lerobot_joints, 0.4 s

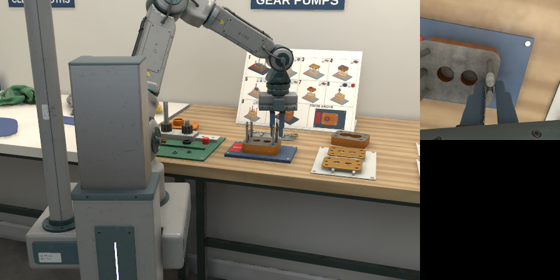R joints 11 31 -58 108 31 58 -81, 320 -383 65, 0 0 -100, -4 -100 0, 13. Torso joints 446. Camera -1068 -212 492, 95 2 -31, 2 -100 -1
{"j1.pos": 11.2, "j2.pos": 31.1, "j3.pos": -58.3, "j4.pos": 108.3, "j5.pos": 31.1, "j6.pos": 58.1, "j7.pos": -80.5, "grip.pos": 11, "t1.pos": 445.8}

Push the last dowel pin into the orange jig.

{"j1.pos": 10.7, "j2.pos": 30.4, "j3.pos": -58.8, "j4.pos": 107.7, "j5.pos": 30.2, "j6.pos": 59.1, "j7.pos": -79.9, "grip.pos": 11, "t1.pos": 445.8}
